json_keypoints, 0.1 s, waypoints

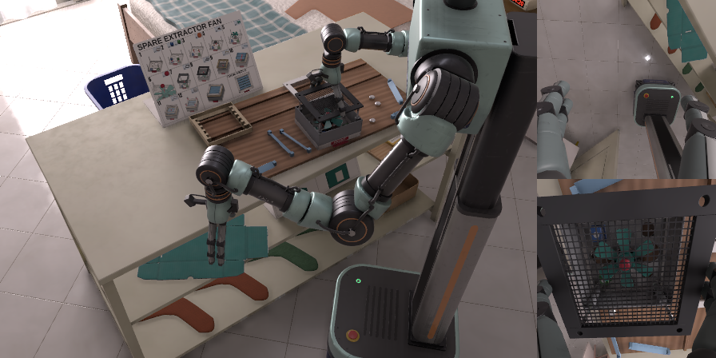R 335 -345 131, 0 0 -100, 61 -79 0, 126, tips 0 -92 135, 12 90 136, -12 90 136. L 512 317 193, 0 0 -100, 0 -100 0, 126, tips 0 75 145, 12 -74 147, -12 -74 147. Base. Camera 221 1083 1214, 16 -68 -71, -98 -20 -2
{"right": {"points": [335.1, -345.1, 251.4, 290.8, -287.0, 131.4, 379.8, -402.8, 131.4], "thumb": [0.0, -91.7, 134.5], "index": [11.5, 90.3, 136.3], "middle": [-11.5, 90.1, 135.8]}, "left": {"points": [511.9, 317.5, 313.0, 511.7, 244.4, 193.0, 511.7, 390.5, 192.9], "thumb": [0.0, 75.1, 145.4], "index": [11.5, -74.1, 146.5], "middle": [-11.5, -74.1, 146.5]}, "base": [0.0, 0.0, 0.000]}

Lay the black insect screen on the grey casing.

{"right": {"points": [333.2, -344.6, 249.5, 288.5, -286.2, 129.8, 377.5, -402.1, 129.3], "thumb": [0.0, -80.5, 141.2], "index": [11.5, 81.8, 141.1], "middle": [-11.5, 81.2, 140.7]}, "left": {"points": [512.2, 317.0, 312.8, 512.0, 243.9, 192.9, 512.0, 390.0, 192.8]}, "base": [-0.7, -0.2, 0.000]}
